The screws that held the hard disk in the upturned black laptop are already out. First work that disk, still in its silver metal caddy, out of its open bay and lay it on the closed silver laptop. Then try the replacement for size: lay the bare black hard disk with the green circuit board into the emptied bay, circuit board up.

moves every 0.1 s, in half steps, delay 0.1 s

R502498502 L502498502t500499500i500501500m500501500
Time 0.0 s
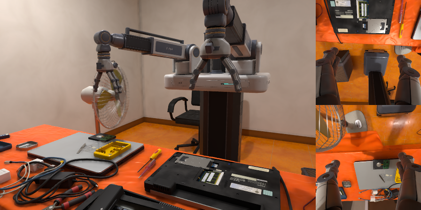C511 R435529512500600500587500450126t500425646i512574647m488574647e455472528 L544519425501600500413500550126t500575645i512426647m488426647e557462447

L500502500500510500500t500491500i500509500m500509500
L496508499500524500500t500488500i500512500m500512500
L491518495500542500500t500489500i500511500m500511500
L487526494500558500500t500492500i500511500m500511500
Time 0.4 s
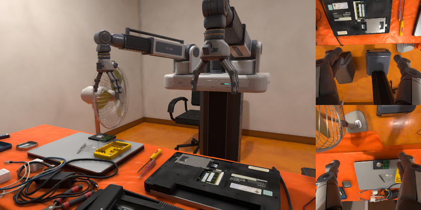C511 R436529512500600500587500450126t500425646i512574647m488574647e455472528 L543522424501600500423500563110t500564646i512437647m488437647e556464446

L485532494500568500500t500493500i500511500m500511500
L483532494500572502500t500494500i500504500m500504500
R500496502 L485532492500572502500t500494500i500504500m500504500
L485532492500572500500t500502500i500503500m500503500
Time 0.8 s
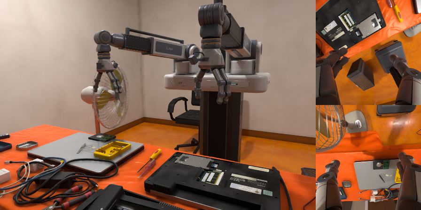C511 R436530512500600500587500450126t500425646i512574647m488574647e455472528 L540528422500600501457500590095t500557646i512445647m488445647e553468445

L485534494498572500500t500491501i500512500m500512500
L485532494498572502500t500498500i500501500m500501500
L487532494500572502500t500494500i500504500m500504500
L487532492500572500500t500501499i500496500m500496500
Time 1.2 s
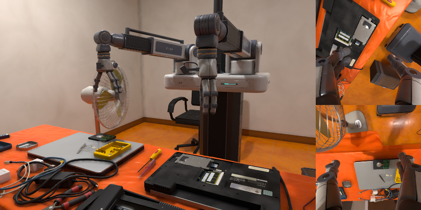C511 R435529513500600500587500450126t500425646i512574647m488574647e455472528 L536536420500600500514500599084t500552646i512451647m488451647e550476442

L487534494500572500500
L487534494500572500500
L487534494500572500500
L487534494498572500500
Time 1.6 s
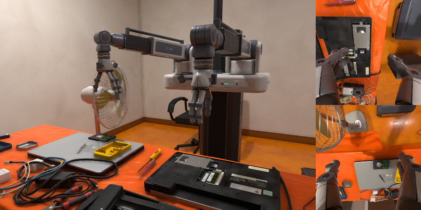C511 R435529513500600500587500450126t500425646i512574647m488574647e455472528 L534543419501600501556499583087t500553646i512449647m488449647e548481441

L487534496498572502500
L487532496500572502500
L489534493500572500500
L489534493500572500500
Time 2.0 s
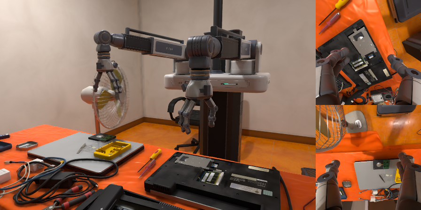C511 R435529513500600500587500450126t500425646i512574647m488574647e455472528 L531551418500600501590500544087t500553646i512449647m488449647e545487439

L489534495500572500500
L489536495498572500500
L489534495498572500500
L491534495500572500500
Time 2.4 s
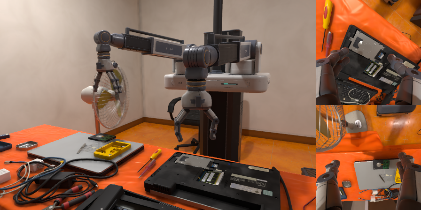C511 R435529513500600500587500450126t500425646i512574647m488574647e455472528 L528560416501600500599499487087t500553646i512449647m488449647e542496437

L492532497500560502500
L494528497500544502500
L496522499500526500500
L496514499
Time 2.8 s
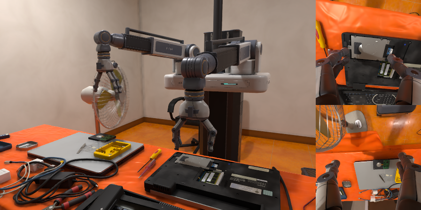C511 R435529513500600500587500450126t500425646i512574647m488574647e455472528 L526566415500600501589500454087t500553646i512449647m488449647e540501436

L498508500498502500500
hold
hold
hold
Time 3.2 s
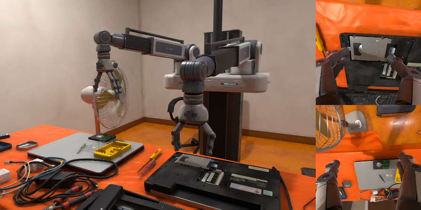C511 R435529513500600500587500450126t500425646i512574647m488574647e455472528 L526568415500600500589500453087t500553646i512449647m488449647e540503436

hold
hold
L502494502
hold
L502494502
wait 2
L500500502
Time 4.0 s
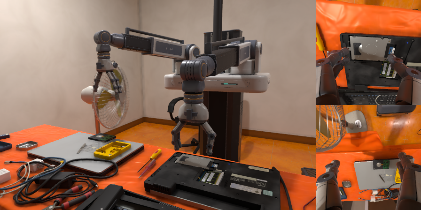C511 R435529513500600500587500450126t500425646i512574647m488574647e455472528 L526567415500600500589500453087t500553646i512449647m488449647e540502436

L501514504
L501526504
L501534504500502502500
L501536504
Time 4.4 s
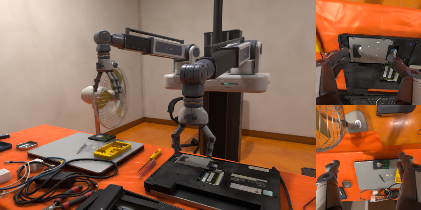C511 R435529513500600500587500450126t500425646i512574647m488574647e455472528 L526572415500600500588500453087t500553646i512449647m488449647e540506437

L502532502
L502526502500500500500
L502522502i500499500m500499500
L502518502
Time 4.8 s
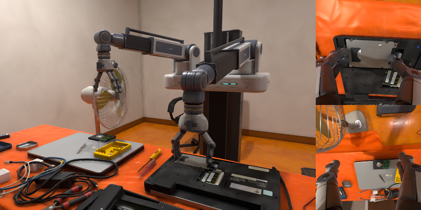C511 R436529513500600500587500450126t500425646i512574647m488574647e455472528 L526576416499600500588501453088t500553645i512448646m488449647e540510436

L502514502m500499500
L502512502t500493500i500505500m500505500
Lt500495500i500501500m500501500
Lt500489501i500508501m500508501
Lt500480499i500515500m500515500
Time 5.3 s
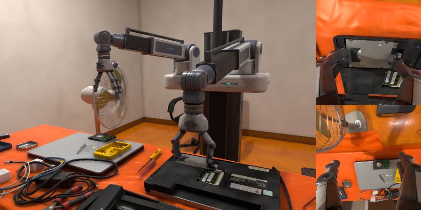C511 R436529513500600500587500450126t500425646i512574647m488574647e455472528 L526576416499600500588500453087t500552645i512448646m488448646e540509436

L500510502t500474499i500520500m500520500
L497512504t500476498i500519499m500518499
L495512505m500517499
L493512507t500477497m500516499
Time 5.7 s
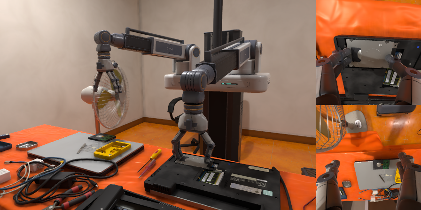C511 R436529513500600500587500450126t500425646i512574647m488574647e455472528 L526576416499600500588500453076t500548646i512455646m488455646e540509437

L491512507
L487510510
L485512510
L485510510
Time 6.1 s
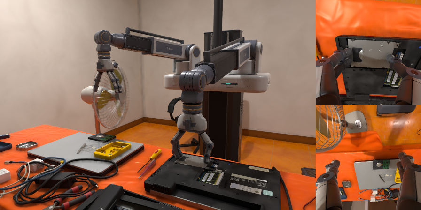C511 R436529513500600500587500451126t500425646i512574647m488574647e455472528 L525576416499600500588501453076t500550645i512457646m488457646e539509437

L485510510
L483510512
L483510512
hold
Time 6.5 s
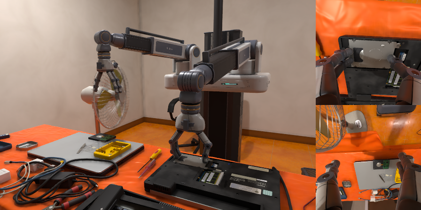C511 R436529513499600500587500450126t500425646i512574647m488574647e455472528 L523576417499600500588501453077t500552645i512459646m488459646e538509437

R500500500
L491510507
hold
L493510507
L499508504
L504504501
L506496499
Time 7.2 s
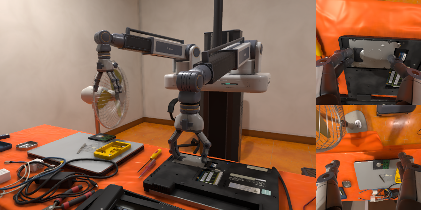C511 R436529513500600500587500450126t500425646i512574647m488574647e455472528 L523576417499600500588501453077t500552645i512458646m488458646e538509438

L506486499
L502472502
R500496502 L499458504
L488446514
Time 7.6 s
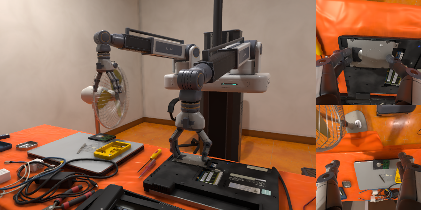C511 R435530512500600500587500450126t500425646i512574647m488574647e455472528 L524573417499600500588501453076t500548645i512455647m488455647e538507438

L475438523
L453444542
R502498502 L433458559498500500500
L420478569
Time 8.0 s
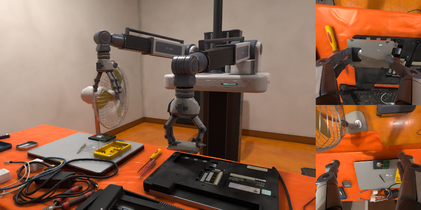C511 R435529512500600500587500451126t500425646i512574647m488574647e455472528 L516562423500600500588500453076t500548645i512454647m488455647e530497445

L418490571
L418496569
L418496569498502502500
L416496571
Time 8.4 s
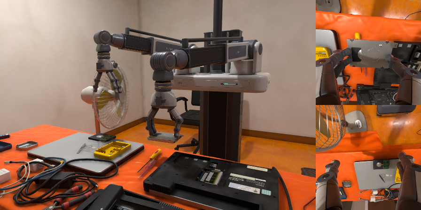C511 R435529512500600500587500450126t500425646i512574647m488574647e455472528 L499560437500600499588500453076t500548645i512455647m488454647e516496458

L416496571
L418500571498500500500
L422506567
L433518559
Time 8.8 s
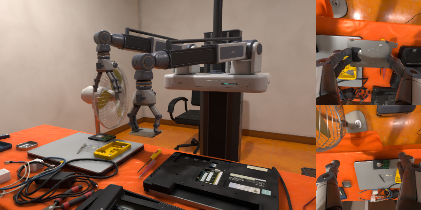C511 R435529512500600500587500450126t500425646i512574647m488574647e455472528 L481560452499600497588499452076t500548645i512454647m488454647e501497470

L449526545
L471532528500500502500
L487530512
L499518504
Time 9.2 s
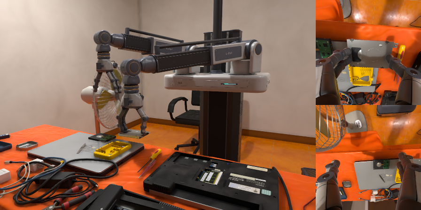C511 R435529513500600500587500450126t500425646i512574647m488574647e455472528 L472567460499600497588499452076t500548645i512454647m488454647e494502475

hold
hold
L502496500
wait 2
L502498502
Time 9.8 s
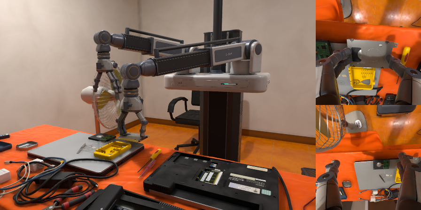C511 R435529512500600500587500450126t500425646i512574647m488574647e455472528 L472568460499600497588500452076t500548645i512454647m488454647e494503475

L502502500500500502500
L502506500
L502506500500500502500
L500506502
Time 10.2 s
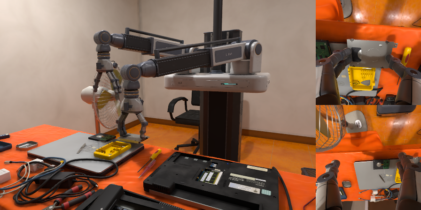C511 R435529512500600500587500450126t500425646i512574647m488574647e455472528 L472570460498600498588501452076t500548645i512454647m488454647e494505475

L502506502
L502506502
L502496502
hold
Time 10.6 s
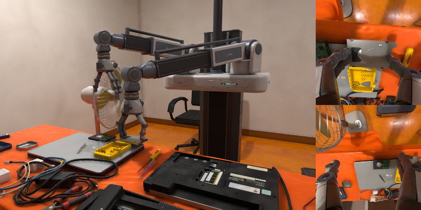C511 R435529513500600500587500450126t500425646i512574647m488574647e455472528 L471571460497600497588501452076t500547645i512454647m488454647e495505475

hold
hold
hold
hold
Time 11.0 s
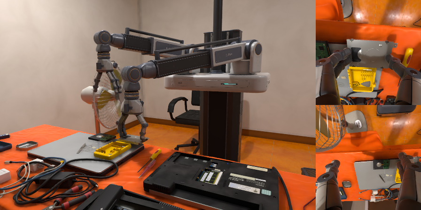C511 R435529513500600500587500450126t500425646i512574647m488574647e455472528 L471571460497600497588501452076t500547645i512454647m488454647e495505475

hold
hold
L502500502
L504502503
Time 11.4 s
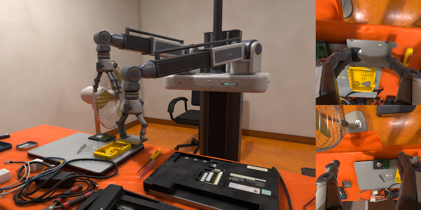C511 R435529513500600500587500450126t500425646i512574647m488574647e455472528 L471571460497600497588501452076t500547645i512454647m488454647e495505475

L504506503502500500500
L502506502
L500506500
L500506500
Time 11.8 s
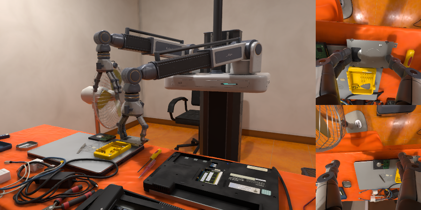C511 R435529512500600500587500450126t500425646i512574647m488574647e455472528 L472573460498600498588501452076t500547645i512454647m488454647e495507475

L502508502
L502508502
L502496502
hold
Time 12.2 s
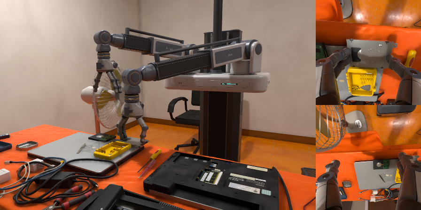C511 R435529513500600500587500450126t500425646i512574647m488574647e455472528 L472574460498600498588501452076t500547645i512454647m488454647e494508475

hold
hold
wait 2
R502496500500514500500t500504500i500496500m500496500 Lt500478498m500516499
R504498499500530500500t500512500i500488500m500488500 Lt500484499i500511500m500511500
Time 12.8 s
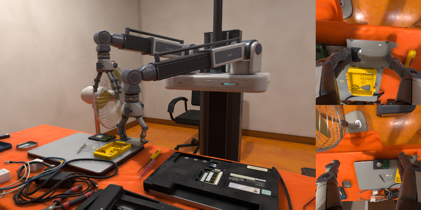C511 R435529512500600500586500450126t500425646i512574647m488574647e455472528 L472574460498600498588501452076t500547645i512454647m488454647e495508475

R504498498500548500500 L502484502t500496500i500502500m500502500
R506498497500562500500t500510499i500490499m500490499 L502468502t500504500i500496500m500496500
R507500495500570500500t500507499i500490499m500490499 L502446502t500506500i500495500m500495500
R511502491500570500500t500506500i500490500m500490500 L506428499t500507500i500495500
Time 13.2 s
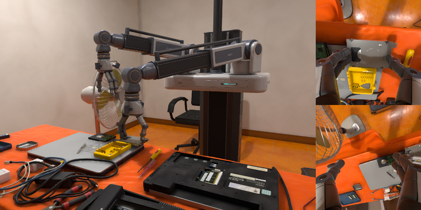C511 R436530512500600500562500422105t500438646i512560647m488560647e456472528 L472570460498600498588501452079t500548645i512452647m488452647e495503475

R514502484500570500500t500506500i500495500m500495500 L518414496t500503500i500497500
R517504478500570500500t500506500i500496500m500496500 L533406492t500503500i500497500m500497500
R524508469500570500500t500499500i500496500m500496500 L557414487t500511500i500489500m500489500
R529510462500570500500t500509501i500487500m500487500 L576430482t500512500i500489500m500489500
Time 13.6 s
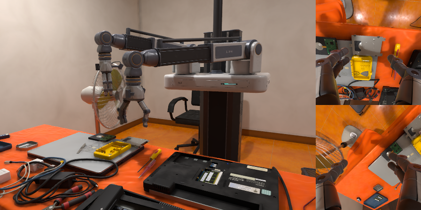C511 R438531509500600500522500403091t500445645i512553647m488553647e457473525 L475555459497600498588501452088t500553645i512448647m488448647e498492475

R536512453500570502500t500503500i500499500m500499500 L592454478t500509500
R539516446500570502500t500510500i500494500m500494500 L602472475500500498500
R541518444500570500500t500499499i500506500m500506500 L605484472
R541518444500572500500 L605488472
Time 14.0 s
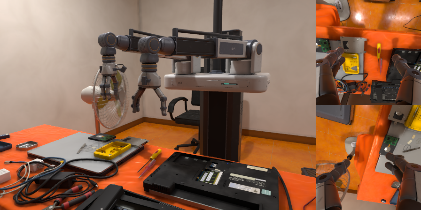C511 R446535497499600500466500406078t500451646i512546647m488546647e464477514 L495544454498600498588501452109t500564646i512438647m488438647e519482471

R541516444500572500500t500496500 L604488474
R541516444498570500500 L604488474
R541516444498570500500 L606488474
R541518444500570500500 L606488474502500498500
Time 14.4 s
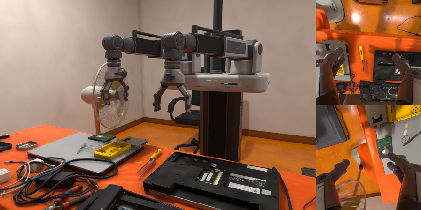C511 R454539485500600500425500434086t500448646i512551647m488551647e471480504 L517542448498600498588501452110t500564646i512438647m488438647e539481468

R539520446500570500500 L606488474
R537524447500570500500 L604488474500500498500
R538530449498570500500 L604488474
R536534451498570500500 L604488474
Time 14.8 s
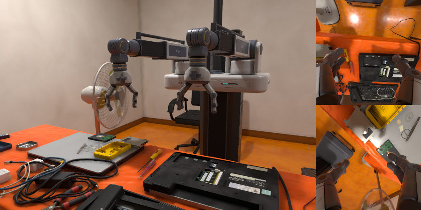C511 R461543475500600501404500473086t500448646i512551647m488551647e475483496 L536540443498600499588501452110t500564646i512438647m488438647e552480465

R533540457500572500500 L606488474500500498500
R529548462500570500500 L604488474
R526554466500558502500 L604488474
R522556471498546502500 L602488475
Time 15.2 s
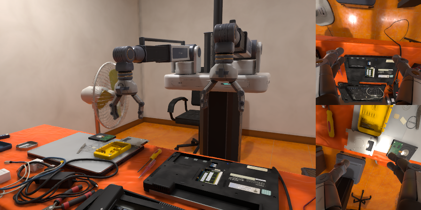C511 R469554464500600501404500528086t500448646i512551647m488551647e481493486 L560538437499600499588501452110t500564646i512438647m488438647e575478460

R517552478498532500500 L592488476500500498500
R512546484498520500500 L578490480
R509536491 L559492486
R505524495500502500500 L541494493
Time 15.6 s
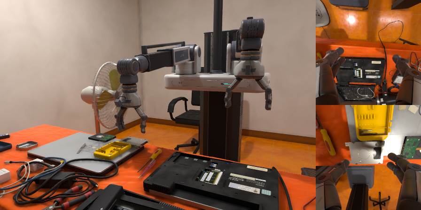C511 R472565460500600500412500547086t500448646i512551647m488551647e483502482 L578536432499600499588501452110t500564646i512438647m488438647e588476457

R504512499 L522494497
hold
L500498502
hold
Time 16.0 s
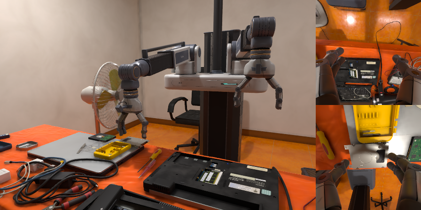C511 R472568459500600500412500548086t500448646i512551647m488551647e484503482 L582536431499600499588500452110t500564646i512438647m488438647e590476456

L500498502
hold
R500494502
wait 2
R500496502
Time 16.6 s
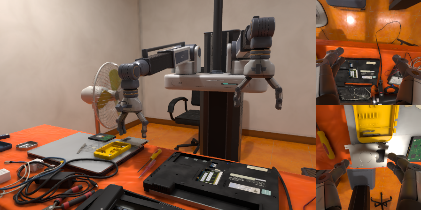C511 R472567459500600500412500548086t500448646i512551647m488551647e484503482 L582536431499600499588500452110t500564646i512438647m488438647e590476456

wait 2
R498502502
R498508502
R496512501
R496514501
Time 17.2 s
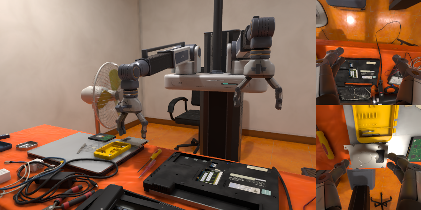C511 R472568459500600500412500548086t500448646i512551647m488551647e483504482 L582536431499600499588500452110t500564646i512438647m488438647e590476456

R498514500
R500512502
R500508502
R500504502
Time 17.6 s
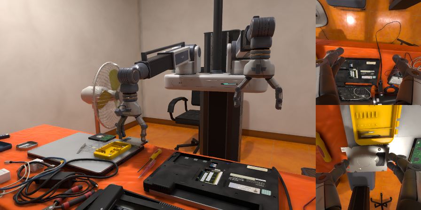C511 R472572459500600500412500548086t500448646i512551647m488551647e483507481 L582536431499600499588500452110t500564646i512438647m488438647e590476456

R500502502
R500502502
R500502502t500507500i500492500m500492500
R500504502i500489500m500489500
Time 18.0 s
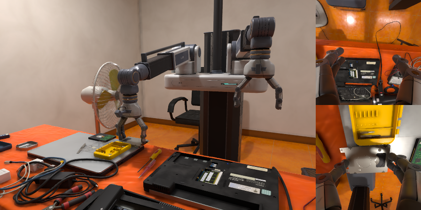C511 R471572459500600500412500548086t500448646i512551647m488551647e483507482 L582536431499600499588500452110t500564646i512438647m488438647e590476456

Rt500506500i500495500m500490500
R502502502i500499500m500499500
hold
hold
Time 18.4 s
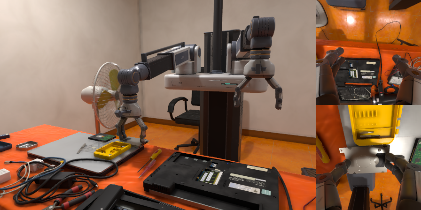C511 R471572459500600500412500548077t500453645i512547646m488547646e483508482 L582536431499600499588500452110t500564646i512438647m488438647e590476456

Rt500503500
R500502502t500504500
hold
Rt500500501
Rt500509500i500492500m500492500
Rt500518498i500485499m500485499
Rt500524497i500481499m500481499
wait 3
R500490502
R501478504
R495458507
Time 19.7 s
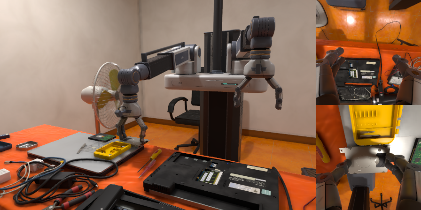C511 R471571459500600500412500547076t500453646i512547647m488547647e483506482 L582536431499600499588500452110t500564646i512438647m488438647e590476456

R483444510498502500500
R454438516496510502500
R424448522495516507500
R404468524495520509500
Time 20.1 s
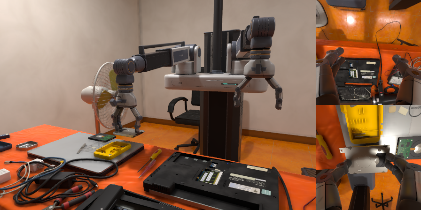C511 R465561462499600498414500551076t500453646i512546647m488547647e480499484 L582536431499600499588500452110t500564646i512438647m488438647e590476456

R396486526493520509500
R392494524493520509500
R392496526493520509500
R392498526491520509500
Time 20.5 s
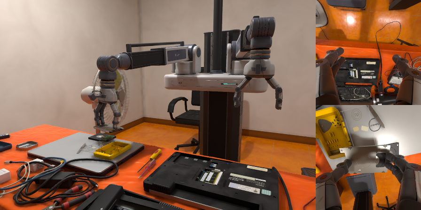C511 R443559466492600495423497563076t500453646i512546647m488547647e465496490 L582536431499600499588500452110t500564646i512438647m488438647e590476456

R394498526491520509500
R394498526491520507500
R396500524491520507500
R410512522493516507500
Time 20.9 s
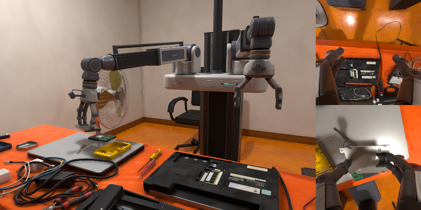C511 R417559472485598490434498575076t500453646i512546647m488547647e444497497 L582536431499600499588500452110t500564646i512438647m488438647e590476456

R430522517497510504500
R457528512498504502500
R481530507
R497518504
